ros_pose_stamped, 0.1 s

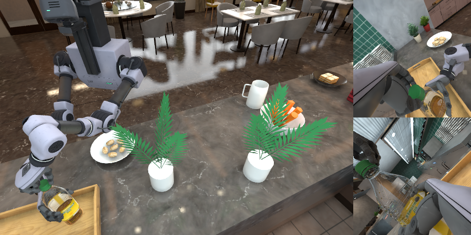R 681 123 134, -14 99 -3, 99 14 6, 73, tips 16 2 124, 25 91 125, 5 88 126, -15 89 122, -38 93 107. L 686 109 282, 1 0 -100, -67 74 -1, 27, tips 16 -21 124, 22 -65 126, 5 -61 125, -12 -43 55, -28 -40 51. Base. Camera 893 659 883, -72 -19 -66, -23 97 -2
right_pose: {position: {x: 0.6814, y: 0.1235, z: 0.1344}, orientation: {x: -0.454, y: -0.557, z: -0.470, w: 0.511}}
right_gripper: {position: 0.0725}
right_thumb: {thumb_x: 0.0164, thumb_y: 0.0022, thumb_z: 0.1237}
right_index: {index_x: 0.0246, index_y: 0.0913, index_z: 0.1251}
right_middle: {middle_x: 0.0050, middle_y: 0.0883, middle_z: 0.1262}
right_ring: {ring_x: -0.0146, ring_y: 0.0893, ring_z: 0.1215}
right_little: {little_x: -0.0378, little_y: 0.0931, little_z: 0.1073}
left_pose: {position: {x: 0.6860, y: 0.1091, z: 0.2823}, orientation: {x: -0.358, y: 0.934, z: -0.002, w: 0.005}}
left_gripper: {position: 0.0270}
left_thumb: {thumb_x: 0.0160, thumb_y: -0.0213, thumb_z: 0.1242}
left_index: {index_x: 0.0221, index_y: -0.0654, index_z: 0.1259}
left_middle: {middle_x: 0.0050, middle_y: -0.0611, middle_z: 0.1250}
left_ring: {ring_x: -0.0118, ring_y: -0.0429, ring_z: 0.0555}
left_little: {little_x: -0.0278, little_y: -0.0405, little_z: 0.0509}
base: {forward: 0.0000, left: 0.0000, turn_left: 0.000}

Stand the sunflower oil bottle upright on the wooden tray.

right_pose: {position: {x: 0.6815, y: 0.1237, z: 0.1349}, orientation: {x: -0.453, y: -0.560, z: -0.464, w: 0.516}}
right_gripper: {position: 0.0577}
right_thumb: {thumb_x: 0.0191, thumb_y: 0.0453, thumb_z: 0.1177}
right_index: {index_x: 0.0226, index_y: 0.0704, index_z: 0.1253}
right_middle: {middle_x: 0.0050, middle_y: 0.0679, middle_z: 0.1226}
right_ring: {ring_x: -0.0146, ring_y: 0.0833, ring_z: 0.1215}
right_little: {little_x: -0.0393, little_y: 0.0878, little_z: 0.1088}
left_pose: {position: {x: 0.6853, y: 0.1088, z: 0.2822}, orientation: {x: -0.353, y: 0.936, z: -0.001, w: 0.004}}
left_gripper: {position: 0.0273}
left_thumb: {thumb_x: 0.0160, thumb_y: -0.0204, thumb_z: 0.1242}
left_index: {index_x: 0.0221, index_y: -0.0662, index_z: 0.1259}
left_middle: {middle_x: 0.0050, middle_y: -0.0621, middle_z: 0.1250}
left_ring: {ring_x: -0.0117, ring_y: -0.0430, ring_z: 0.0554}
left_little: {little_x: -0.0276, little_y: -0.0406, little_z: 0.0510}
base: {forward: -0.0001, left: 0.0000, turn_left: 0.000}
